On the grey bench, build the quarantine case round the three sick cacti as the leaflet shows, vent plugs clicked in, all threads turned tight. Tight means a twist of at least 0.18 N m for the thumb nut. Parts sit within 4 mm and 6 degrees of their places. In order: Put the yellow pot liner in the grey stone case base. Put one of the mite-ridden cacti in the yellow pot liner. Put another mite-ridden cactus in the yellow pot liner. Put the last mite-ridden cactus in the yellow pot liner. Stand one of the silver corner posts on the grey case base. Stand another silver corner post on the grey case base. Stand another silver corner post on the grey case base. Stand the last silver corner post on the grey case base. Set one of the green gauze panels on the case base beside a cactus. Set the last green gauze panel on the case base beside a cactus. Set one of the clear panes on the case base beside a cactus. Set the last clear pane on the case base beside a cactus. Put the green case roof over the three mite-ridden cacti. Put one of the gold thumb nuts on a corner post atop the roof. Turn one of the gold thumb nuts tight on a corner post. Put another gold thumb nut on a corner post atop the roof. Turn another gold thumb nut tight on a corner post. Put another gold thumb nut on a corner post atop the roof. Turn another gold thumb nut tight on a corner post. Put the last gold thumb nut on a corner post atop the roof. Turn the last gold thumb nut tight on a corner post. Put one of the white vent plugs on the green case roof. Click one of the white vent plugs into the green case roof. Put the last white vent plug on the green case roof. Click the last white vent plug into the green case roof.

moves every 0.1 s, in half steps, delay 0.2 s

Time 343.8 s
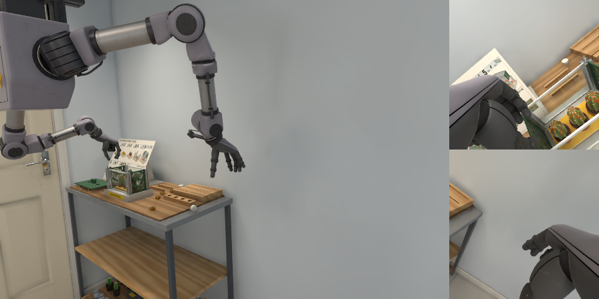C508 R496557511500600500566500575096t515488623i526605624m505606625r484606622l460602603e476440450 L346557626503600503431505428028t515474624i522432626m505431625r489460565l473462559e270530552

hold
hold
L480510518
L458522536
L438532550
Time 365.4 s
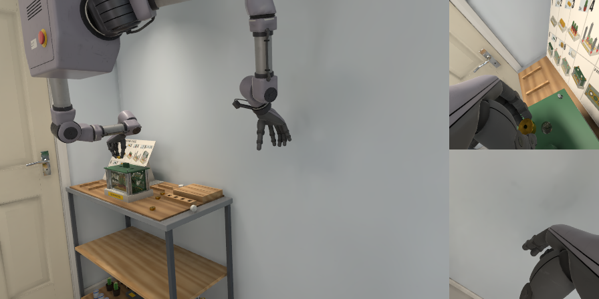C508 R537532501500600500566500575096t515488623i526605624m505606625r484606622l460602603e517415440 L354556625500600500588500452019t515470624i522436625m505437625r488457556l472460550e335514541

L442508502500466500500t501485495
L468506500500480502500t501486496
Lt501491497i500505498m500505498
Lt501490497i500506498
hold
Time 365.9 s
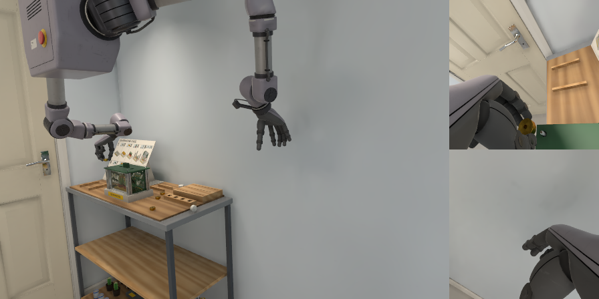C508 R537532501500600500566500575096t515488623i526605624m505606625r484606622l460602603e517415440 L338558625500600500598500482019t515470624i522436625m505436625r488457556l472460550e324509547

L500500500t501486496i500507498m500506498
L502510502t502485496m500507498
L502518506t502484496i499508498
L502522508
L500522508t501485496
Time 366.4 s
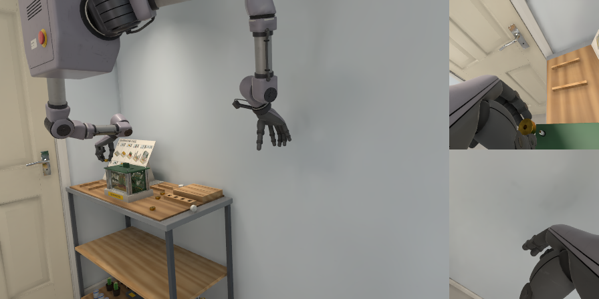C508 R537532501500600500566500575096t515488623i526605624m505606625r484606622l460602603e517415440 L338560625500600500598500482019t515471624i522436625m505436625r488457556l472460550e325509547

L500520506t501487496
L500516502t501488497i499508498m500507497
L500514500t501489497i500507498
L500514500m500506497
Lt501489497i500506498m500505498
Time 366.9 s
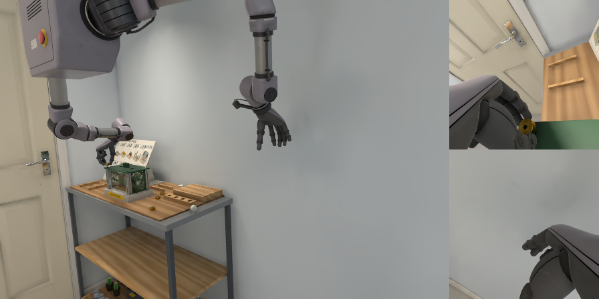C508 R537532501500600500566500575096t515488623i526605624m505606625r484606622l460602603e517415440 L338565627500600500598500482019t515470624i522436625m505436625r488457556l472460550e328510548

Lt501490497
L500502500
Lt501489497
L500500500500508498500t502487497m500506498
L500498500500548498500t502486496i500507498
L498498500500590500500
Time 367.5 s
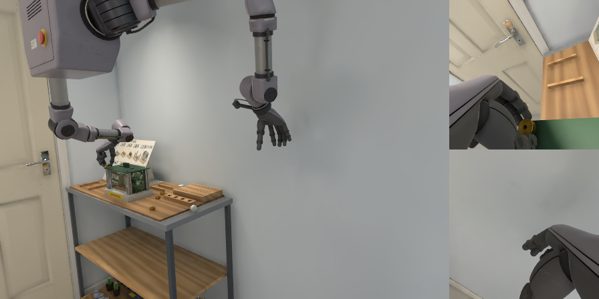C508 R537532501500600500566500575096t515488623i526605624m505606625r484606622l460602603e517415440 L338566627499600500598500482020t515471624i522436625m505436625r488457556l472460550e329510548

L498498498502612500500t501486496m500507498
L500498500502618500500t501484495i499509498m500507497
L500498500500620498500t501482494m500508496
L500498500500620498500i499510497
L500498498500618498500t501483495m500508497
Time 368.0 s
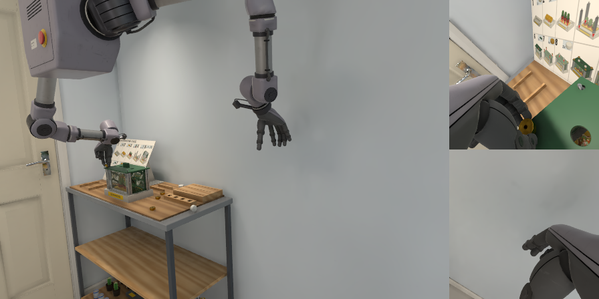C508 R537532500500600500566500575096t515488623i526605624m505606625r484606622l460602603e517415440 L338566627500600500559500420019t515471624i522436625m505437625r488457556l472460550e310506537

L500498498500614498500i499509497
L500498498500598498500
L498498500500586498500
L500498500500574498500t500485496m500507498
L498498502500568498500i499508498
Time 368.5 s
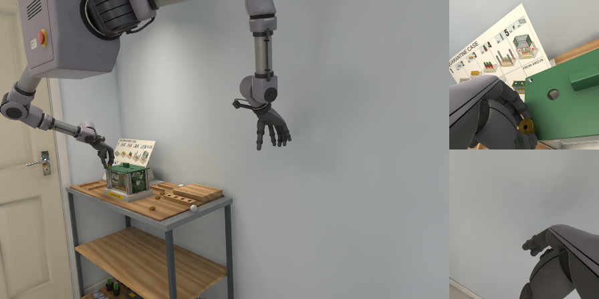C508 R537532501500600500566500575096t515488623i526605624m505606625r484606622l460602603e517415440 L338566626499600500462499408019t515470624i522436625m505437625r488457556l472460550e286486542

L498500500500566500500
L498500500500566500500t501486496i500507498m500506497
L498500500498564500500t501487496
L498500500498574500500t501488497m500506498
L500498500498582500500
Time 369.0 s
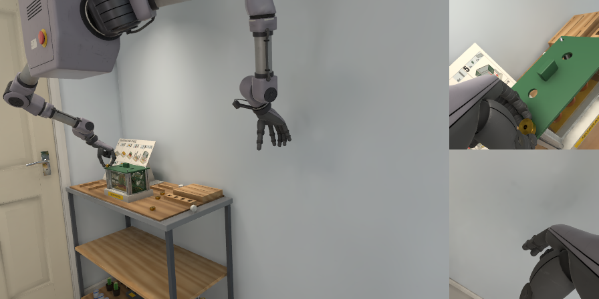C508 R537532501500600500566500575096t515488623i526605624m505606625r484606622l460602603e517415440 L338566626500600501415500448019t515470624i522436625m505437625r488457556l472460550e283474555

L500498500498592500500t500486496
L500500500498606500500
L500500500498614500500
L500500500498616502500t501488496
L500500500498618504500t500493498i500504499m500503499
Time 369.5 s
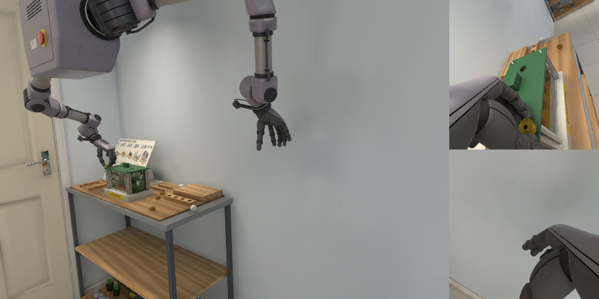C508 R537532501500600500566500575096t515488623i526605624m505606625r484606622l460602603e517415440 L338566626500600501403500524019t515470624i522436625m505437626r488457556l472460550e297482565

L500502500498620504500t500499500i500501500m500501500
L502498500496594504500t500501500i500499500m500499500
L502490498496536504500
L498486498498476504500t500501500i500499500m500499500
L494480498500428504500i500499500m500498500
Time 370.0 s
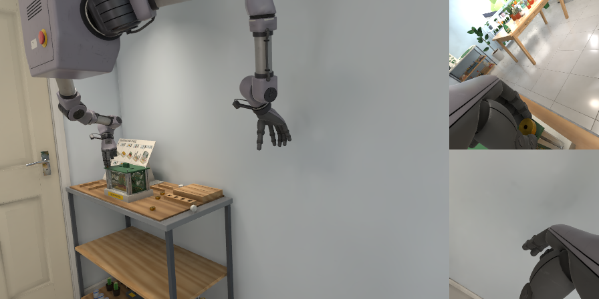C508 R537532501500600500566500575096t515488623i526605624m505606625r484606622l460602603e517415440 L338566627502600500468500595021t515472624i522435626m505436626r488457556l472460550e328491576

L498482498500400502500t500504500i500496500m500495500
L498490496500390500500i500495500m500494500r500502504l500501504
L500496498500390498500t500504500r500503506l501502505
L500498498500388498500r500502507l501502506
L502500500500394498500r500501506l500501505
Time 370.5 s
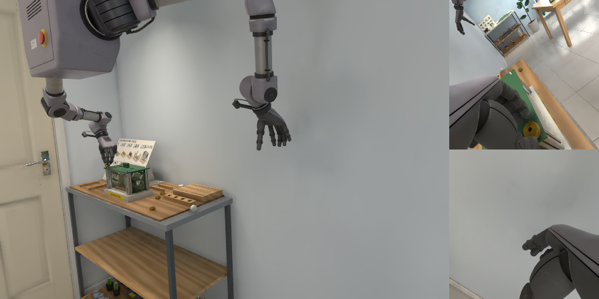C508 R537532501500600500566500575096t515488623i526605624m505606625r484606622l460602603e517415440 L337563626499600501419499559029t515475624i522431626m505431626r488457556l472460551e306486570

L502500498500408498500r500500504l500500504
L500500498500416498500r500500503
L500502500502424498500
L502502500502434498500
L504500500502438498500
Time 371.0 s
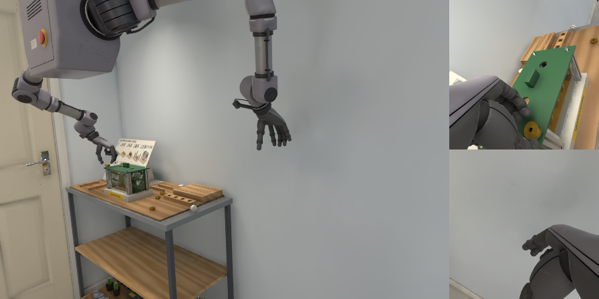C508 R537532501500600500566500575096t515488623i526605624m505606625r484606622l460602603e517415440 L338562626499600499404499473033t515477624i523429626m505429626r489460565l473462559e284469561

L502498500502440500500
L502500498502436500500
L504500500502430500500
L502500502502428500500
L502500504502414500500
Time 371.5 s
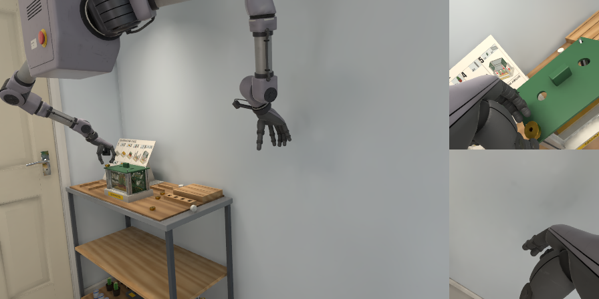C508 R537532501500600500566500575096t515488623i526605624m505606625r484606622l460602603e517415440 L338562626500600499434499425033t515477624i523429626m505429626r489460566l473462559e281474550

L500500502502400500500
L502500502502392500500
L502500502502390502500
L502500502500390502500
L502502500500388502500
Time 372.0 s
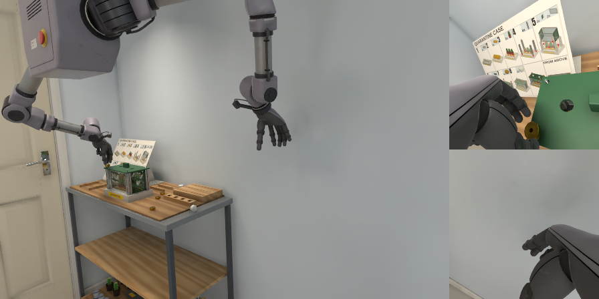C508 R537532500500600500566500575096t515488623i526605624m505606625r484606622l460602603e517415440 L338562626501600499510499401033t515477624i523429626m505429626r489460566l473462559e292493539

L500506500500390502500
L500514500498392502500t500499500i500502499m500502499
L502518500498412502500t500496500i499506499m500506499
L502518500498442504500t500495500i499505500
L500514498498470502500m500505500
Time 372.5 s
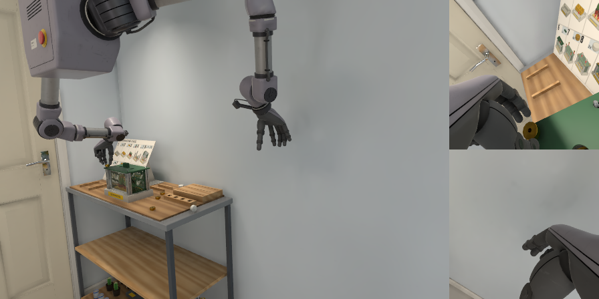C508 R537532500500600500566500575096t515488623i526605624m505606625r484606622l460602603e517415440 L338564627501600501589499455033t515477624i523430625m505429626r489460566l473462559e320509543

Lt500496500i500504500m500504500
L500502498500498500500t500496500m500499500
Lt500497499i500502499m500501499
Lt501485495i499507498m500507497r500500498l500500499
Lt502479493i499510497m500511496r500500497l500500497
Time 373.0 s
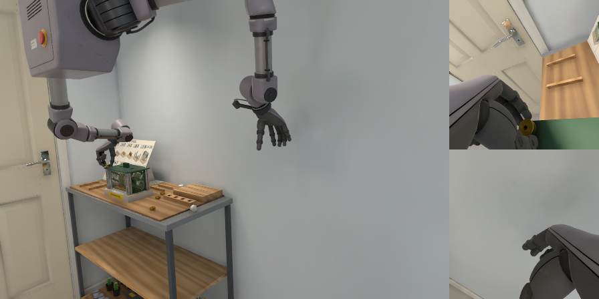C508 R537532501500600500566500575096t515488623i526605624m505606625r484606622l460602603e517415440 L338566627500600500598500481022t515472625i522436625m505435625r489460566l473462559e328510547

Lt502481494
L500500502500518500500i499511497r500500497
L498498502500562500500i499510497r500500497l500500498
L498498500500600500500m500509497l500500498
L498498498500614500500t502480494i499510497m500509497r500500497l500500498
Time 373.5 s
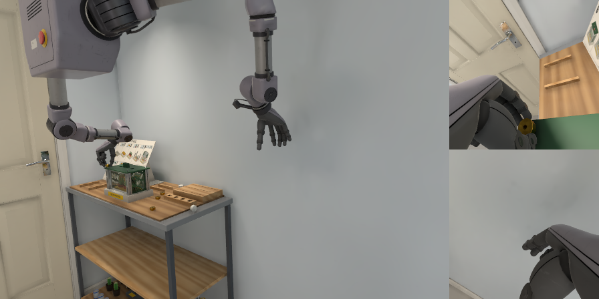C508 R537532501500600500566500575096t515488623i526605624m505606625r484606622l460602603e517415440 L338567627500600500596500471019t515470624i522436625m505436624r489460562l473462556e328510547

L500498500500618500500t502479493i499511497m500510497l500499498
L500498500500618500500t502477492i499512496m500511496r500499497l500499498
L500498498500618498500t502479493i499511497m500510496l500499498
L500500498500618498500t502481494i499510497m500509496r500499498l500499498
L500498498500612498500t502483494i499509497m500508496r500499498
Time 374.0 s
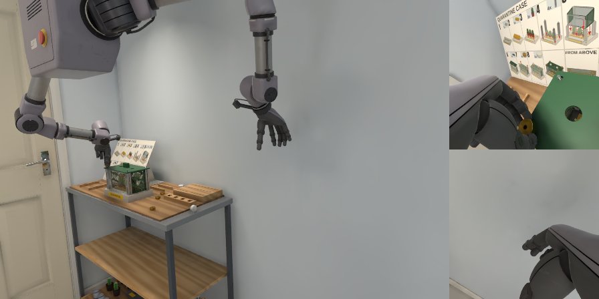C508 R537532500500600500566500575096t515488623i526605624m505606625r484606622l460602603e517415440 L338566626499600499525500403019t515470624i522437625m505437625r488459558l473461553e302502536

L498498500500596498500t501484495i499508497m500507497
L498498500500580496500r500499499l500499499
L498498500500572498500t501485496
L498500502500568500500t501484495
L498500502498566500500
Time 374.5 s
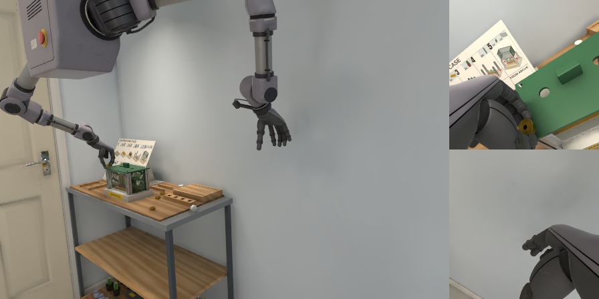C508 R537532501500600500566500575096t515488623i526605624m505606625r484606622l460602603e517415440 L338566626500600500441500420019t515470624i522436625m505436625r488458556l472460551e284482545

L498500500498564500500t501482494m500508497
L498500500498568500500t501481494i499510497
L500498500498578500500m500509497
L500498500498586498500t501480493
L500498500498596498500m500509496
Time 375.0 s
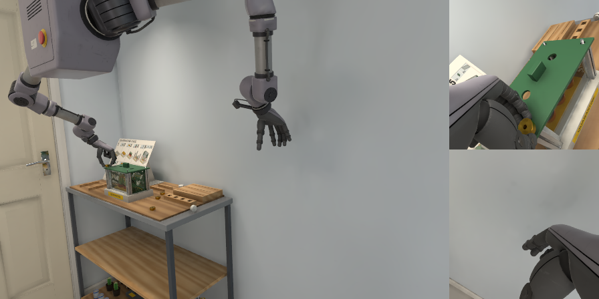C508 R537532501500600500566500575096t515488623i526605624m505606625r484606622l460602603e517415440 L338567626499600500405499468019t515470624i522436625m505436625r488457556l472459551e285474558

L500498500498610500500t502481494
L500500500498614500500
L500500500498618502500t501483495i499509498m500508497
L500500502498620502500t500492498i500504499m500504499
L502500502498616502500t499500500i500499500m500500501
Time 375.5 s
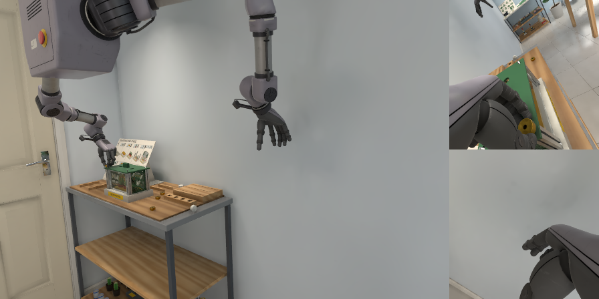C508 R537532501500600500566500575096t515488623i526605624m505606625r484606622l460602603e517415440 L337567626501600501419500558019t515470624i522436625m505436625r488457556l472459551e305486568

L502494500496576502500t500501500m500499500
L502488498498520504500i500499500
L496484498500458504500t500500499m500499500
L496482498500416502500t500501500i500498500m500498500
L498484498498394500500t500504500i500495500m500495500r500501502l500501501
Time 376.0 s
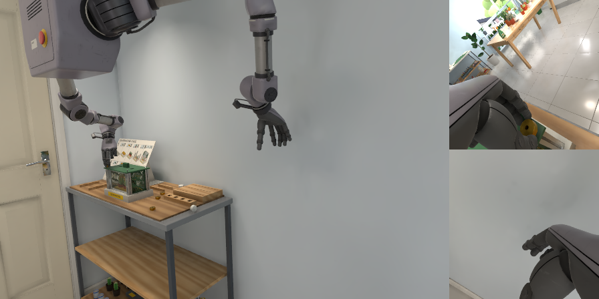C508 R537532501500600500566500575096t515488623i526605624m505606625r484606622l460602603e517415440 L338565627500600501465500594023t515472624i522434625m505435625r488457556l472459551e328491576

L500490498498390500500r500501505l500501504
L502496498500386498500t500504500r500501505
L502498500502388498500r500501505l500501505
L500500498500396498500m500499500r500501505l500501504
L502500500500408498500r500501505l500501504
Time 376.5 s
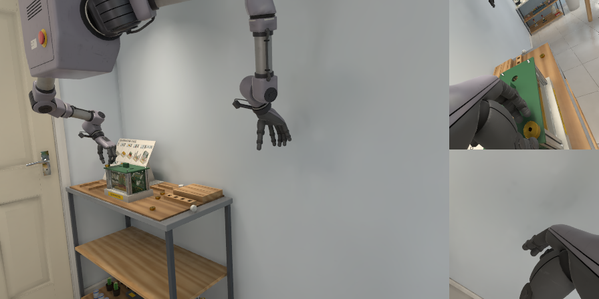C508 R537532501500600500566500575096t515488623i526605624m505606625r484606622l460602603e517415440 L338563626499600500404499527032t515476624i523429625m505430625r488459560l472461554e299482567

L502500500502418498500l500501503
L502500500502428498500
L502500500502436498500
L504500500502440498500
L504500500502438498500
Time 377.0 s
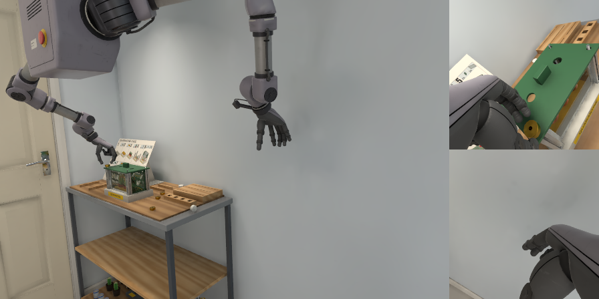C508 R537532501500600500566500575096t515488623i526605624m505606625r484606622l460602603e517415440 L338563626499600499412498452033t515477624i523429625m505429625r489460566l473462559e283469559

L502500500502434498500
L502500502502430500500
L502500502502426500500
L502500502502410500500
L500500502502396502500
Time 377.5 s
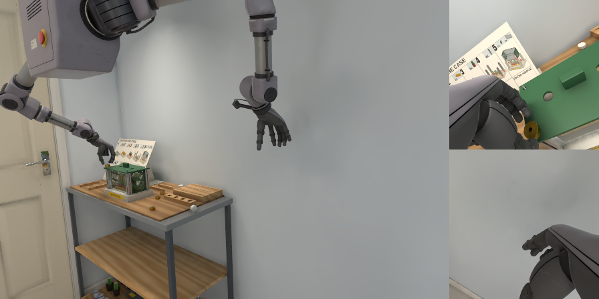C508 R537532501500600500566500575096t515488623i526605624m505606625r484606622l460602603e517415440 L338563626500600499454499411033t515477624i523429625m505429625r489460566l473462559e282478547

L502500502502390502500
L502500502502390502500
L500500502500390502500
L500502500500390502500
L500510500500388502500
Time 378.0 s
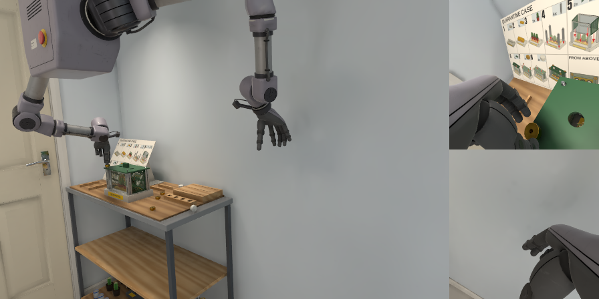C508 R537532500500600500566500575096t515488623i526605624m505606625r484606622l460602603e517415440 L338563627501600500545500411033t515477624i523429625m505429625r489460566l473462559e299500537

L502518500498398502500t500499500i500502500m500502500
L502518500498422502500t500496500i500505500m500505500
L502516500498452502500
L500512498498476502500i500505500m500505500
Lt500497501i500504500m500505500
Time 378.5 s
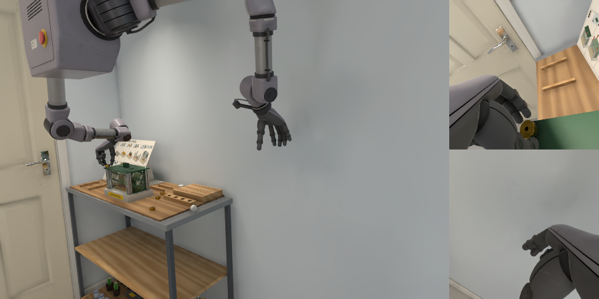C508 R537532501500600500566500575096t515488623i526605624m505606625r484606622l460602603e517415440 L338566627500600501597500476028t515475624i522432625m505432625r489460566l473462559e326510546

hold
Lt500499500m500499500
L500500500500512500500t501489496i500506498m500505497r500500499l500500499
L500500500500552498500t502478492i499511496m500510495r500500497l500500497
L498500500500594498500t502480494
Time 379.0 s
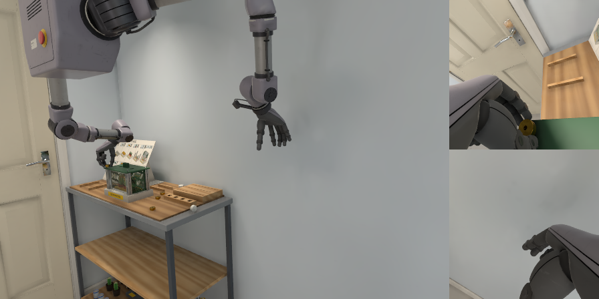C508 R537532501500600500566500575096t515488623i526605624m505606625r484606622l460602603e517415440 L338567627500600500598500481022t515473625i522436626m505435626r489460566l473462559e329510548

L498498500500614500500t501483495i499509497m500509497r500500497
L500498500500618500500t502479493i499511496m500510496r500500497l500500498
L500498498500618500500t502477492i499512496m500511496l500500498
L500498498500616498500r500500497l500500498
L500498498500620498500i499511497m500510496r500499497l500499498
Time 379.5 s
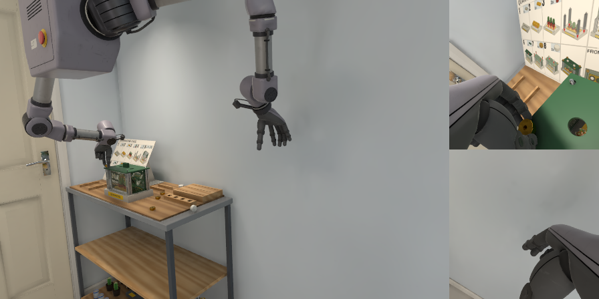C508 R537532500500600500566500575096t515488623i526605624m505606625r484606622l460602603e517415440 L338567627500600499549500413019t515471624i522437625m505437624r489460561l473462556e309506537

L500498498500616498500t502478493l500499498
L500498498500598498500t501480493i499510497m500509496r500499497l500499498
L498498500500582498500t501481494m500509497r500499498l500499498
L498498500500576498500t501484495i499509497m500508497
L498498500500570498500t501485495i499508497m500507497r500499499
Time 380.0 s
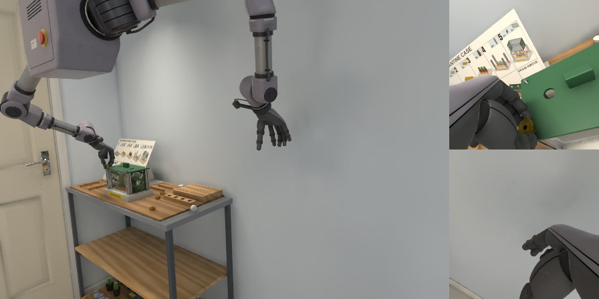C508 R537532501500600500566500575096t515488623i526605624m505606625r484606622l460602603e517415440 L338567626499600500454499411019t515470624i522437625m505437625r488458557l473461553e286486542

L498500500498566498500t501486496m500507497l500499499
L498500502498562500500i499508498
L498498502498566500500t501484495i499509497m500508497
L498498500498574500500t501481494i499510497m500509497
L500498500500584498500
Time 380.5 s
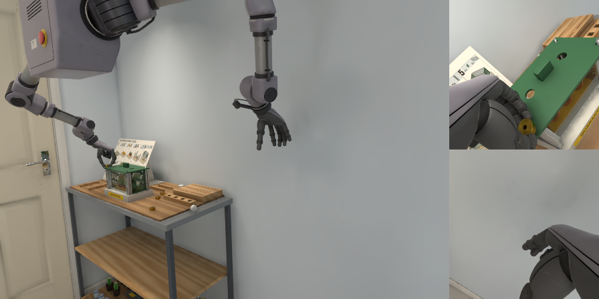C508 R537532501500600500566500575096t515488623i526605624m505606625r484606622l460602603e517415440 L338567626499600500411499454019t515471624i522437625m505437625r488457556l472460551e284475555

L500498500500594498500
L500498500498608500500
L500498500498614502500
L502498500498618500500
L500500502498618502500t501491498i500505499m500505499
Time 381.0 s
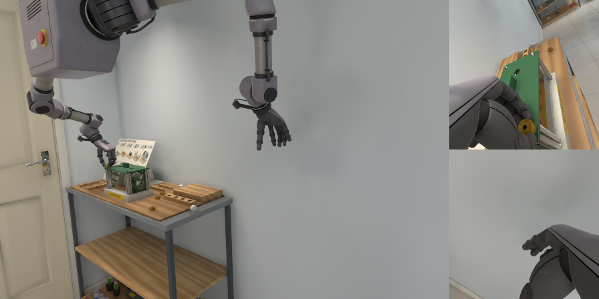C508 R537532501500600500566500575096t515488623i526605624m505606625r484606622l460602603e517415440 L337567626500600501407500535019t515471624i522437625m505437625r488457556l472460551e298483565

L502500502498618502500t501500500i500500501m500501500
L502496500498590502500t500501500i500499500m500499500
L502490498498530502500
L498484500498470504500t499500499i500499499m500499499
L496480500500424502500t499500500m500499500
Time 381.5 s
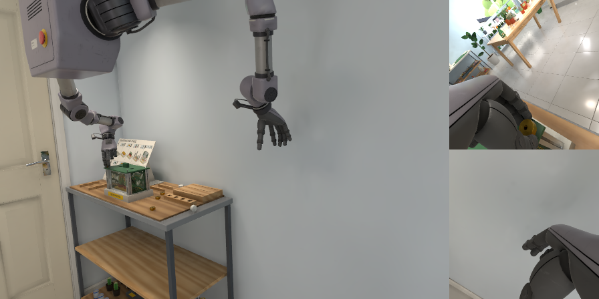C508 R537532501500600500566500575096t515488623i526605624m505606625r484606622l460602603e517415440 L338566626501600501470500595022t516473624i522435626m505435625r488457556l472460551e328492576

L498484500500398500500t500504500i500495500m500495500
L500490496500390500500m500494500r500502505l500501504
L504496498500390498500i500495500r500501505
L502498498500388496500i500498500m500498500r500501505l500501504
L500498500500392496500r500501506l500501504
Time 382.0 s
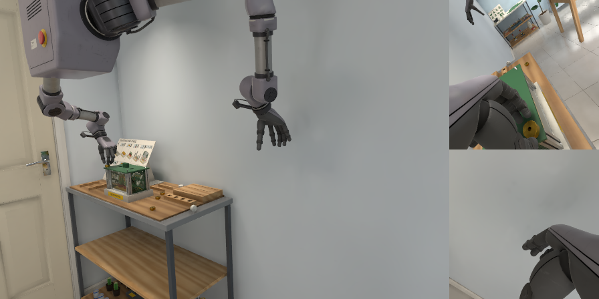C508 R537532501500600500566500575096t515488623i526605624m505606625r484606622l460602603e517415440 L337563626498600500413498549030t515476624i522431625m505430625r488459558l472460553e306486570

L502498500502408498500l500501504
L502500500502416498500r500501504l500501504
L502500498502426498500l500501502
L502500500502434498500
L504500500502438498500
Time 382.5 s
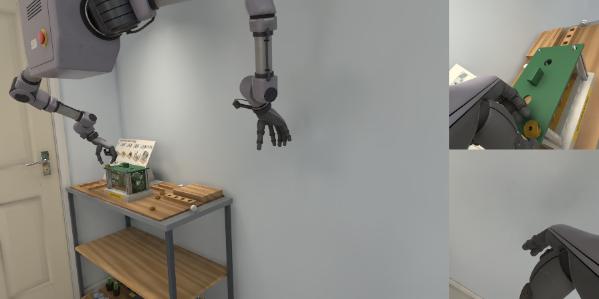C508 R537532501500600500566500575096t515488623i526605624m505606625r484606622l460602603e517415440 L337563626499600499406498465032t515477624i523430625m505429625r489460566l473462559e284470561

L504500500502440498500
L504500500502436498500
L502500500502432498500
L502500500502428500500
L502500502502414500500
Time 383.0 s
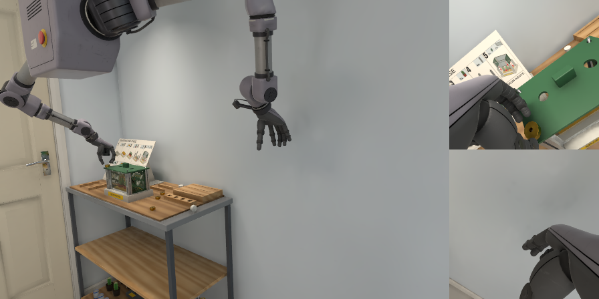C508 R537532501500600500566500575096t515488623i526605624m505606625r484606622l460602603e517415440 L338563626500600499441499419032t515477624i523430625m505429625r489460566l473462559e281475550

L502500502502398500500
L502500502502392500500
L502500502500390502500
L502500500500388502500
L500502500500392502500
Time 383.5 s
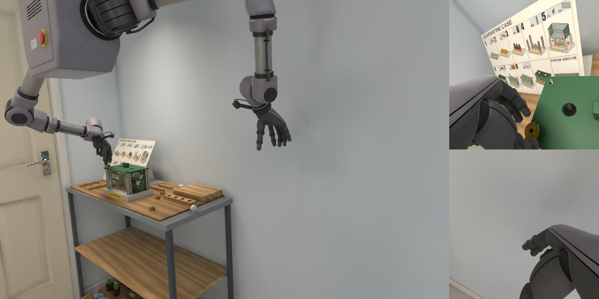C508 R537532501500600500566500575096t515488623i526605624m505606625r484606622l460602603e517415440 L338563627501600500523500403032t515477624i523430625m505429625r489460566l473462559e292494538

L500510500500392502500
L502516500498394502500m500501500
L504518500498416502500t500497500i500504500m500505500
L502518500498444502500
L500514498498472502500t500497500i500504500m500505500
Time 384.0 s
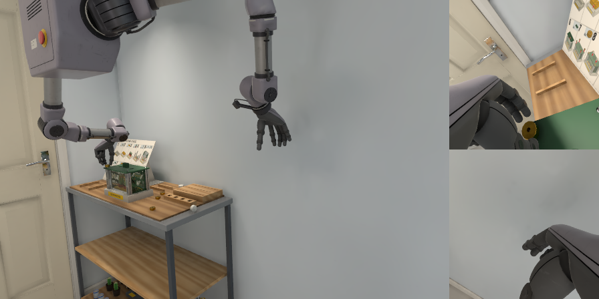C508 R537532501500600500566500575096t515488623i526605624m505606625r484606622l460602603e517415440 L338565627501600501593500464032t515477624i523430625m505430625r489460566l473462559e321509543

Lt500497500i500504500m500505500
Li500504500
Lt500497500m500499500
L500500500500504498500t501496500m500503499
L500500500500542498500t502483495i499507497m500509496r500500498l500500498
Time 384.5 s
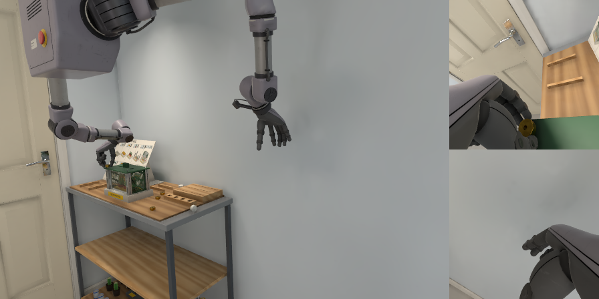C508 R537532501500600500566500575096t515488623i526605624m505606625r484606622l460602603e517415440 L338567627499600500598501481023t515473624i522436625m505436626r489460566l473462559e329510547

L498498500500588500500t502479493i499510496m500513495r500500497
L498498498500612500500l500500497
L500498500500620500500t501479492i499511497r500500497
L500498500500620500500t501476491i499512496m500513494r500500497l500500498
L500498500500618498500l500500498
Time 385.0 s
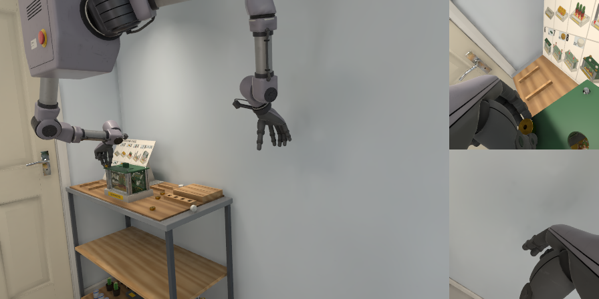C508 R537532500500600500566500575096t515488623i526605624m505606625r484606622l460602603e517415440 L338567627500600500569500428019t516471624i522436624m505437625r489460563l473462557e316509539

L500498498500620498500r500500497l500500498
L500498498500618498500t502478492i499511497m500512495l500499498
L500498498500602498500t502479493i499510497m500511496r500499497l500499498
L498498500500584496500t502480493l500499498
L498498500500576498500t501482494i499509497m500510496r500499498l500499498
